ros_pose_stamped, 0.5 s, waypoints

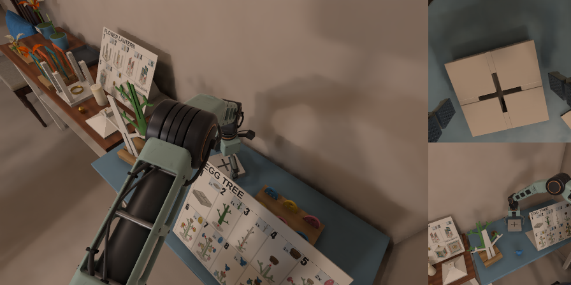R 599 277 30, 1 0 -100, -37 -93 -1, 138. Base. Camera 204 -74 780, 45 47 -76, 73 -68 1
pose: {position: {x: 0.5989, y: 0.2774, z: 0.0302}, orientation: {x: -0.982, y: 0.191, z: -0.004, w: 0.002}}
gripper: {position: 0.1377}
base: {forward: 0.0000, left: 0.0000, turn_left: 0.000}

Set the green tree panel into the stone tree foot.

pose: {position: {x: 0.5737, y: 0.2966, z: 0.1302}, orientation: {x: -0.966, y: 0.257, z: -0.002, w: 0.001}}
gripper: {position: 0.0863}
